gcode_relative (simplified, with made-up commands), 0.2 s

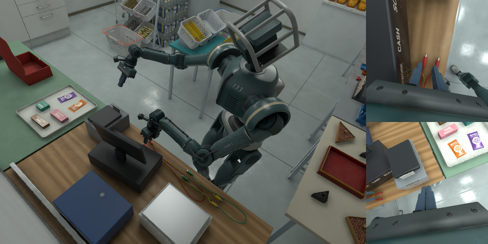R 579 -380 216, 48 23 -85, 42 -91 0, 0. L 480 -72 57, 21 -11 -97, -86 -49 -13, 25. Base. Camera 614 706 1080, -26 -63 -74, -95 28 10

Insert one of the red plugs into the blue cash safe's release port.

T1 G91 G1 X0.0 Y0.0 Z0.0 A0.0 B0.0 C0.0 S5.0
T2 G91 G1 X-0.4 Y1.2 Z0.1
